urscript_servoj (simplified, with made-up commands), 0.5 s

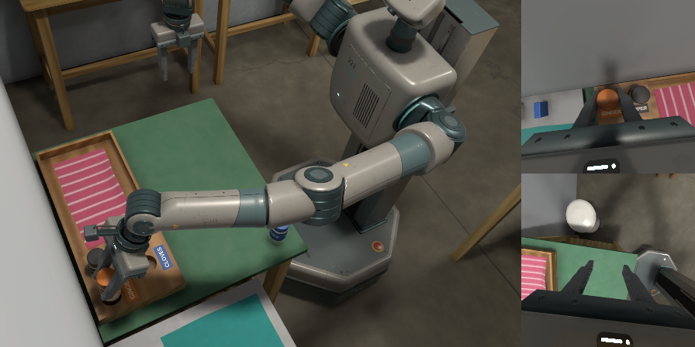R joints 122 53 -106 112 -70 91 -33, 533 -300 168, 1 0 -100, -100 0 -1, 70. L joints 103 11 -114 38 104 -65 26, 921 179 108, 41 0 -91, -1 -100 0, 43. Torso joints 553. Camera 966 669 1212, -37 -45 -81, -86 49 13
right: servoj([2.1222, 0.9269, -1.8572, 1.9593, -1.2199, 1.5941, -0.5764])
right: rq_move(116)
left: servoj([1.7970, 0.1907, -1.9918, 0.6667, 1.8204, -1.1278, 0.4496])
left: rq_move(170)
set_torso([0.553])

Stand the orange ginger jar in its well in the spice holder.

left: servoj([1.7893, 0.1877, -1.9945, 0.6625, 1.8136, -1.1177, 0.4517])
left: rq_move(190)
